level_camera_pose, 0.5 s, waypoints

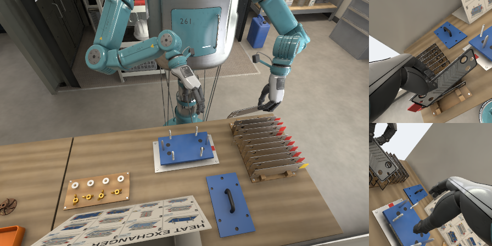R 38 500 480, 8 97 -24, 50 -25 -83, 86, tips 15 -3 125, 24 97 126, 6 98 126. L 312 541 517, -17 96 22, -21 -25 95, 0, tips 15 -42 123, 23 -56 125, 6 -55 124. Base. Camera 733, 1 79 62, 100 -2 0
R509625370508597476550475417086t500500500i500500500m500500500 L578635379483596522479475595000t500500500i500500500m500500500 B500500500

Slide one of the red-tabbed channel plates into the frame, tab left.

R529624364518584448548447430086 L559628354453572551483436575000t502485494i499508497m499508496
